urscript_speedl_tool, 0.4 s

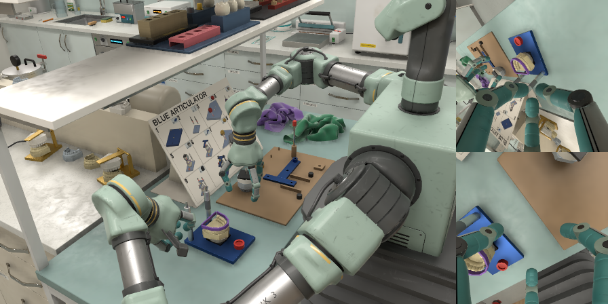R 15 656 978, 0 100 -1, 99 0 -15, 81, tips 0 -49 146, 42 24 146, -42 24 146. L -138 578 717, 27 74 61, -31 67 -68, 12, tips 0 14 147, 12 -7 146, -12 -7 147. Base. Camera 763, -3 48 88, 100 6 0

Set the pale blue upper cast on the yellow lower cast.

speedl(in_tool([0.235, -0.016, -0.010, 0.01, 0.03, -0.66]), a=5) # right
rq_move(108) # right
set_thumb([0.000, 0.000, 0.000]) # right
set_index([0.000, 0.000, 0.000]) # right
set_middle([0.000, 0.000, 0.000]) # right
speedl(in_tool([0.000, 0.001, 0.000, 0.00, 0.00, 0.00]), a=5) # left
rq_move(234) # left
set_thumb([0.000, 0.000, 0.000]) # left
set_index([0.000, 0.000, 0.000]) # left
set_middle([0.000, 0.000, 0.000]) # left
set_base([0.000, 0.000, 0.000])
